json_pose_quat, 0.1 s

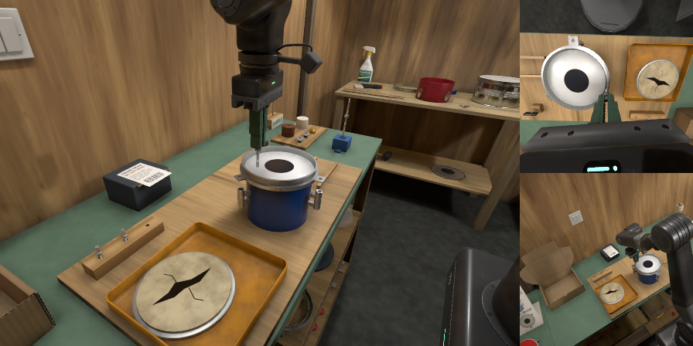R 537 3 1030, 1 0 -100, -18 98 0, 5. Base. Camera 269 395 1230, 48 -72 -49, -82 -57 2
{"arm": {"position": [0.537, 0.003, 1.030], "rotation": [0.003, -0.090, 0.996, -0.001], "gripper": 0.005}, "base": [0.000, 0.000, 0.000]}

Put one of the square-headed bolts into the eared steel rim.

{"arm": {"position": [0.491, -0.036, 1.030], "rotation": [-0.002, -0.103, 0.995, -0.003], "gripper": 0.000}}
